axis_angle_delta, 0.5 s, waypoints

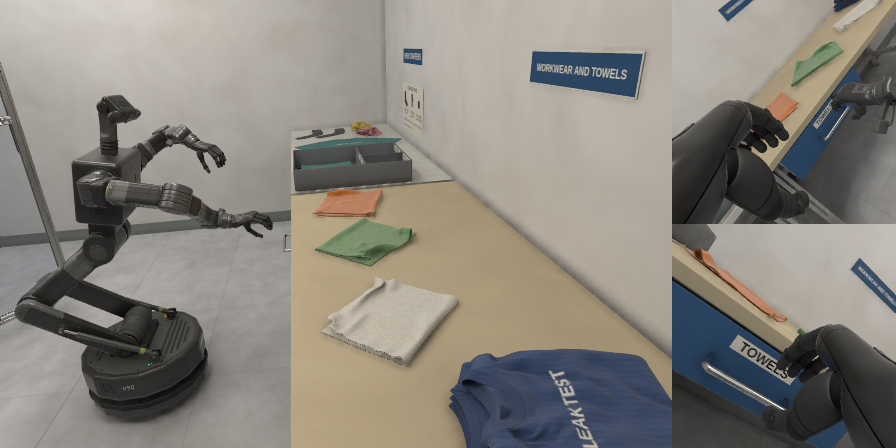R 625 -98 764, 66 -1 -75, 75 -2 66, 42, tips 15 18 124, 21 76 125, 4 75 125, -12 76 122, -28 77 109. L 420 162 983, 33 -24 -91, -74 54 -40, 60, tips 15 -9 124, 21 -85 126, 4 -85 125, -13 -85 122, -28 -87 109. Base. Camera 745 -1820 1458, 9 92 -37, 99 -13 -6

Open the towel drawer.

right position: 1.4 -0.3 -1.3; rotation: -0.11 -0.96 0.25 3.7; gripper: 4.2; thumb: 0.0 0.0 0.0; middle: 0.0 -0.1 0.0; ring: 0.0 -0.1 0.0; little: 0.0 -0.1 0.0
left position: 0.0 -0.2 0.1; rotation: -0.64 -0.64 0.41 1.3; gripper: 6.0; thumb: 0.0 0.0 0.0; index: 0.0 0.0 0.0; middle: 0.0 0.0 0.0; ring: 0.0 0.0 0.0; little: 0.0 0.0 0.0
base: 0.0 0.0 0.0
